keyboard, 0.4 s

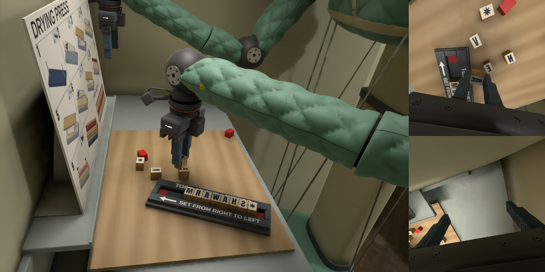R -276 272 959, 0 100 0, -9 0 100, 110. L -12 392 555, 0 100 0, 48 0 88, 25. Camera 487, 6 51 86, 99 -11 0

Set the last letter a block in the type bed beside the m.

L> d1 f9 s50 q14 x24
